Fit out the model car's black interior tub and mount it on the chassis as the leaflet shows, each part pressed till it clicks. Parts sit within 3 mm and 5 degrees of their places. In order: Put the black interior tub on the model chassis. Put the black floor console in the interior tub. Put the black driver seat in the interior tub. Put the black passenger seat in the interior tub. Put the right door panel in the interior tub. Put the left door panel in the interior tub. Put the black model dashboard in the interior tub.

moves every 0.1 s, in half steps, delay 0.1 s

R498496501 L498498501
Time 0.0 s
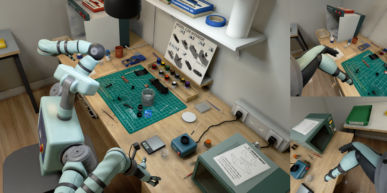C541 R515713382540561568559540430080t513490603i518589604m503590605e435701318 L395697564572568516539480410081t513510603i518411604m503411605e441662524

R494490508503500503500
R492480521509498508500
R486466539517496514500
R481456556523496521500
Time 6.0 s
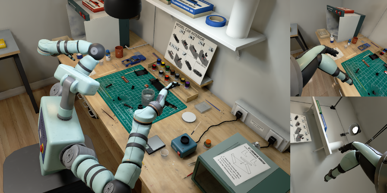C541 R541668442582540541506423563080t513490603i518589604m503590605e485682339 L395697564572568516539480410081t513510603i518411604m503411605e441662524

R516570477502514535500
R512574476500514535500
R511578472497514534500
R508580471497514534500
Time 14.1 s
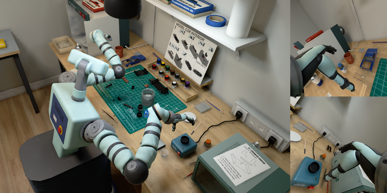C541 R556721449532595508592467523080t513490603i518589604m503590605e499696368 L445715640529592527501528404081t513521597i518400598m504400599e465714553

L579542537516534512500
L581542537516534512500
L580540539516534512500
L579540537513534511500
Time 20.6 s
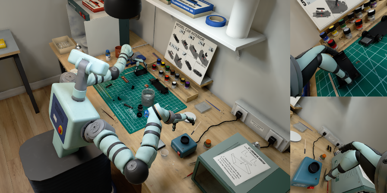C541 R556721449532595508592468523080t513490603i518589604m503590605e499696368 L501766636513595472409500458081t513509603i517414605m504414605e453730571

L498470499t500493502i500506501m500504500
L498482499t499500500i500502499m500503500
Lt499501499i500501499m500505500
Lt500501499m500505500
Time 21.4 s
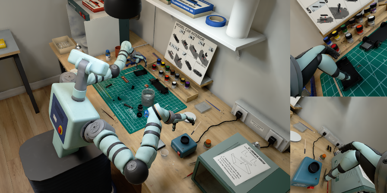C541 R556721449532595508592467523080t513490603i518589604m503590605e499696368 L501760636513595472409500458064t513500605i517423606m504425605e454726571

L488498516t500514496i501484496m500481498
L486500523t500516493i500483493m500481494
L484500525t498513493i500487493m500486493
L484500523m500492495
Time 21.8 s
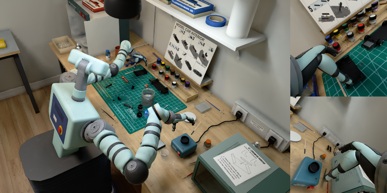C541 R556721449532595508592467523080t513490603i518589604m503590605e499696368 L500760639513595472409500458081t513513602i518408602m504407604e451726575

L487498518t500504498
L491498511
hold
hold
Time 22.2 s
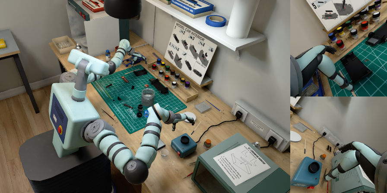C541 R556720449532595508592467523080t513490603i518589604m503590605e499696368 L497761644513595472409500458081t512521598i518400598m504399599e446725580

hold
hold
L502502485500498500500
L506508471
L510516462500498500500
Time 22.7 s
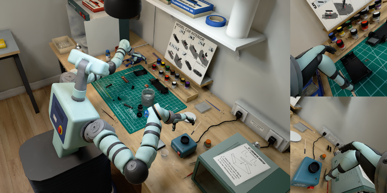C541 R556720449532595508592467523080t513490603i518589604m503590605e499696368 L498761643514595472410500457081t512521598i518400598m504399599e448726578

L511524459
L505526474
L499522490
L498516499
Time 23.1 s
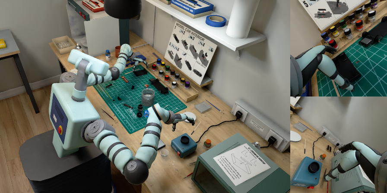C541 R556721449532595508592468523080t513490603i518589604m503590605e499696368 L500767636514595472410500456081t512521598i518400598m504399599e454731570

L498514499
hold
L498500499
Lt500498501i500503502m500503502
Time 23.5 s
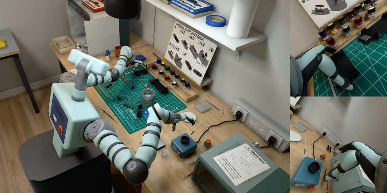C541 R556721449532595508592467523080t513490603i518589604m503590605e499696368 L500770636514595472410500456081t512521598i518400598m504399599e453733570

Lt500495503i500505503m500505503
Li500505503m500505503
Li500505503m500505503
Li500504503m500505503
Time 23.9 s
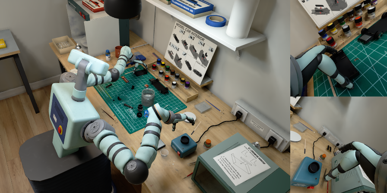C541 R556721449532595508592467523080t513490603i518589604m503590605e499696368 L500770636514595472410500456081t512517600i518405600m504404602e453733570

Li500504503m500505503
Lt500495502i500506503m500505502
Lt500494503i500507503m500505501
Li500502501m500505501
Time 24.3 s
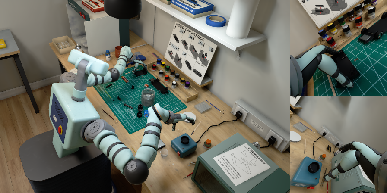C541 R556721449532595508592467523080t513490603i518589604m503590605e499696368 L500770636514595472410500456081t512515601i518409603m504410605e453733570

Lt501499500
Lt501493503i500504502m500502501
Lt500488504i500508503m500504501
L498496499t500483504i499511503m500505500
L498488499m500505500
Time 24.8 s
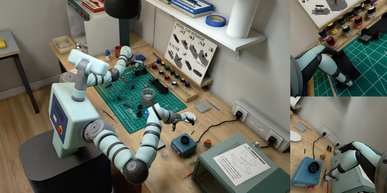C541 R556721449532595508592467523080t513490603i518589604m503590605e499696368 L500770636514595472410500456081t513514602i518410604m504412605e453733570

L498480499
L498466499m500505501
L498456499t500487503i500509503m500506501
L498458499
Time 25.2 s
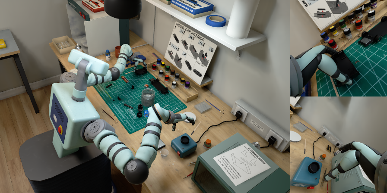C541 R556721449532595508592467523080t513490603i518589604m503590605e499696368 L500765636514595472410500456081t513511603i518411604m504412605e454731570

L496470499
L498484499
L498492499
hold
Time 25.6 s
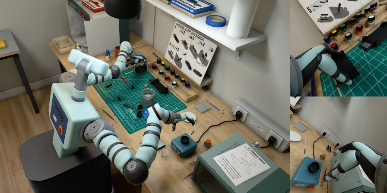C541 R556721449532595508592467523080t513490603i518589604m503590605e499696368 L500760636514595472410500456081t512512603i518412604m503413606e455727570

hold
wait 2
L498498501
hold
L498498501
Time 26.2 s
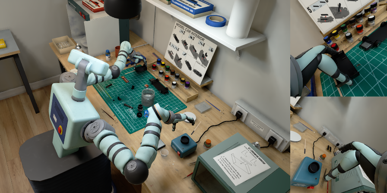C541 R556721449532595508592467523080t513490603i518589604m503590605e499696368 L500760636514595472410500456081t512512603i518412605m503413606e454727570

hold
hold
L502488501506494498500
L508478506512490499500
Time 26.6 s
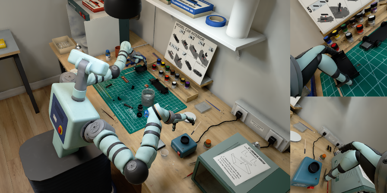C541 R556721449532595508592467523080t513490603i518589604m503590605e499696368 L500760636514595473410501456081t512512603i518412605m503413606e454727570

L513466511518484497500
L520458513522478496500
L523454514523474493500
L523454516525474493500
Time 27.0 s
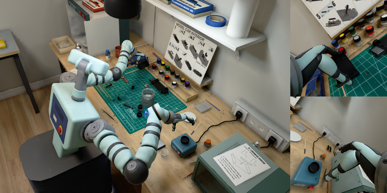C541 R556721449532595508592467523080t513490603i518589604m503590605e499696368 L505753639519598489417510444081t512512602i518412605m503413606e457728565

L523454516524474491500t499486503m500504500
L523454514522472490500
L523454514521472488500
L522454512519472488500
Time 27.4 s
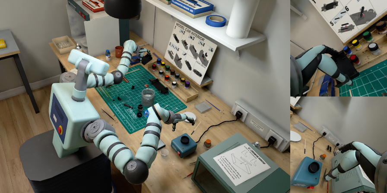C541 R556721449532595508592467523080t513490603i518589604m503590605e499696368 L510743644526596510432526432081t512512603i518412605m503413605e460730560

L520454511517470487500
L517456510515470485500
L512458507506468486500
L509462502500468485500e509480489
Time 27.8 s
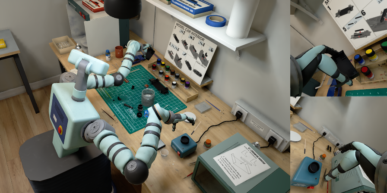C541 R556721449532595508592467523080t513490603i518589604m503590605e499696368 L515733647530591527452539422081t511512603i518412604m503413605e461731556

L505466496494468487500
L503468495490468488500
L501472496488468489500
L499472496488468489500
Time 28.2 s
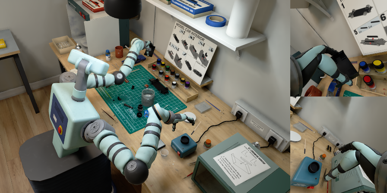C541 R556721449532595508592467523080t513490603i518589604m503590605e499696368 L517727646532590530477538411081t511511603i518412604m503413605e464726554

L499470496488468489500
L498468494488466489500t501487503m500505501
L492468488488466489500
L487470483487468489500
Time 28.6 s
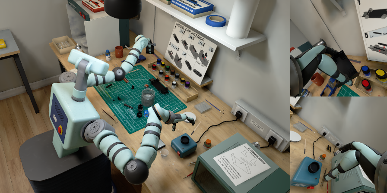C541 R556721449532595508592467523080t513490603i518589604m503590605e499696368 L518721645532590530503531405081t512512603i518412604m503413605e464719554

L481472476487468489500
L475472472487468491500
L472474467487468491500
L467474464487468491500
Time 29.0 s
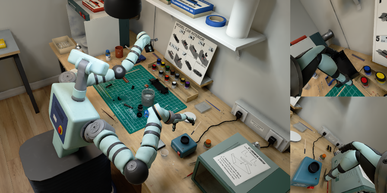C541 R556721449532595508592467523080t513490603i518589604m503590605e499696368 L514715639531590529528520406081t512512603i518412605m503413606e465713551

L464474461487468491500
L466476460487470491500
L470482469490476495500
L477486479493484498500
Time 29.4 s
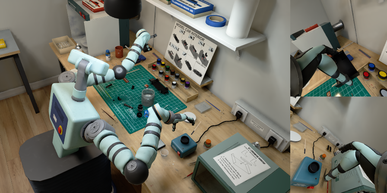C541 R556721449532595508592467523080t513490603i518589604m503590605e499696368 L507710631531591528550510414081t512512603i518412605m503413606e467709545

L487492489496492499500
hold
hold
hold
hold
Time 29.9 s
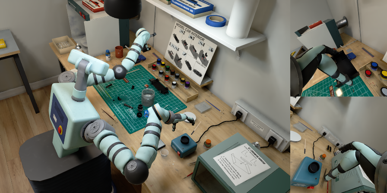C541 R556721449532595508592467523080t513490603i518589604m503590605e499696368 L505709629530591528555507417081t512512603i518412605m503413606e467707543

Le499504513
Le497514520
Le496520524
hold
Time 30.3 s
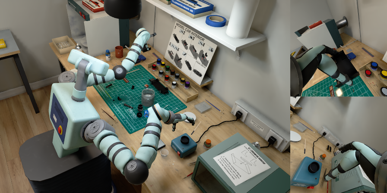C541 R556721449532595508592467523080t513490603i518589604m503590605e499696368 L505709629530591528555507417081t512512603i518412605m503413606e467709544

L496498501
hold
hold
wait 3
R495496504 B500499500
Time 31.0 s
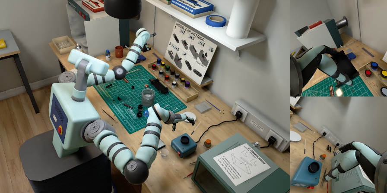C541 R556721449532595508592467523080t513490603i518589604m503590605e499696368 L505709629530591528555507417081t512512603i518412605m503413606e467710546

R493496506 B500497500
R493496506 B500496500
R491498507 B500495500
R490498509 B500494500
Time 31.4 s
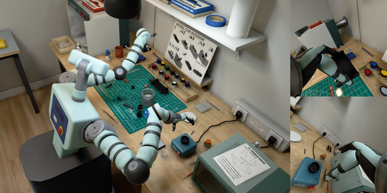C541 R556721449532595508592467523080t513490603i518589604m503590605e500696368 L506709628530591528555507417081t512512603i518412605m503413606e467710545

R489496513 B500493500
R487496514 B500492500
R486496517 B500491500
R486496517 B500490500
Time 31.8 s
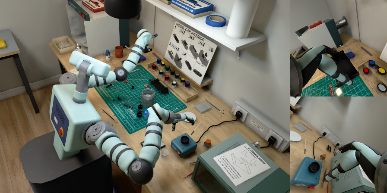C541 R556721449532595508592467523080t513490603i518589604m503590605e504694367 L508709625530591528555507417081t512512603i518412605m503413606e469710542

R487496518 Lt502487503i498509502m501505500 B500489500
R485496521 B500488500
R483496521 B500487500
R482496524 B500487500
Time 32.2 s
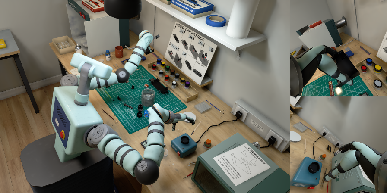C541 R556721449532595508592467523080t513490603i518589604m503590605e509692366 L510709621530591528555507417081t513512603i517412604m504413605e472710538

R482496524 Lt499487503 B500486500
R480496524 B500485500
R480496524 B500485500
R481496526 B500485500
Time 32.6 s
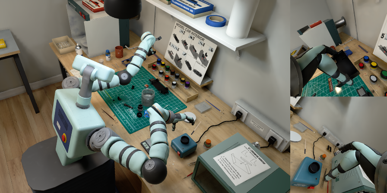C541 R556721449532595508592467523080t513490603i518589604m503590605e516689365 L514709616530591528555507417081t513512603i517412604m504413605e475710533

R479496529 B500484500
R477496529 Lt499487503i500508503 B500483500
R477496528 B500483500
R479496527 B500484500
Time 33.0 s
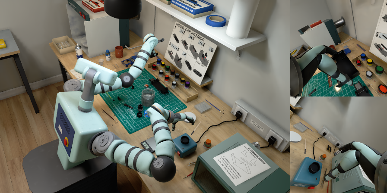C541 R556721449532595508592467523080t513490603i518589604m503590605e523686365 L518709610530591528555507417081t513512603i517412604m504413605e479710527

R479498529 B500484500
R478496531 B500483500
R477496529e511476538 B500483500
R479498527 B500483500
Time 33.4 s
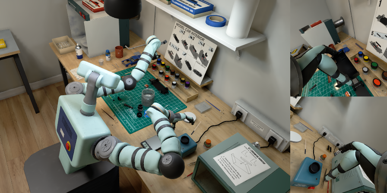C541 R556720450532595508592467523080t513490603i518589604m503590605e531682366 L522709604530591528555507417081t512512603i517412604m504413605e483710521

R479496527 B500483500
R479496527 B500484500
R479496527 B500485500
R481496526 B500485500
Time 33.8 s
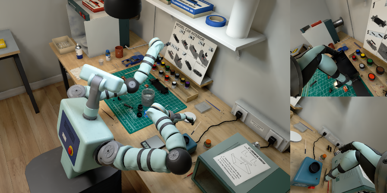C541 R556721449532595508592467523080t513490603i518589604m503590605e536677368 L526709598530591528555507417081t512512603i517412604m504413605e487710515

R481496526 B500485500
R482496524 B500486500
R483496521 B500487500
R483496521 B500487499
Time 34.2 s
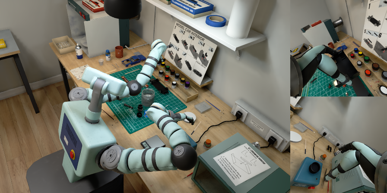C541 R556721449532595508592467523080t513490603i518589604m503590605e541674370 L529709592530591528555507417081t512512603i517412604m504413605e491710509

R483496521 B500488500
R484498517 B500489500
R484498517 B500490500
R486496517 B500491500
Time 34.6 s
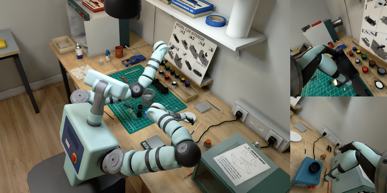C541 R556721449532595508592467523080t513490603i518589604m503590605e544671371 L532709588530591528555507417081t512512603i517412604m504413605e494710505

R487496514 B500492500
R489496512 B500493500
R490496509 B500494500
R492498509 Lt499488503i501509503m500505501 B500495500
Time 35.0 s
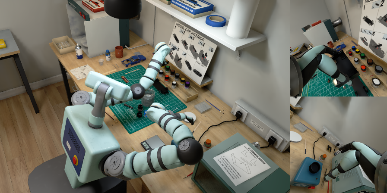C541 R556720449532595508592467523080t513490603i518589604m503590605e546669373 L534709585530591528555507417081t512512603i517412604m504413605e496710502

R494498508 B500496500
R495496506 B500497500
R494496502
Lt501486504i499506502
